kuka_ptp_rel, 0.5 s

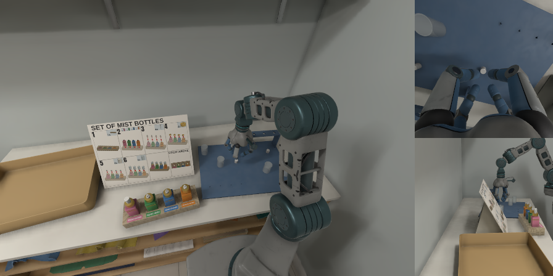R joints 51 -57 19 108 0 53 -54, 531 -96 84, 0 0 -100, 51 86 0, 32, tips 0 -25 157, 25 0 157, 0 26 158, -26 0 157. Torso joints 541. Base. Camera 21 148 717, 71 -13 -70, -18 -98 0

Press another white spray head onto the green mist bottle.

PTP_REL {A1 0.02, A2 0.16, A3 0.99, A4 0.29, A5 -0.01, A6 -1.27, A7 -0.17}
GRIP(31.8)
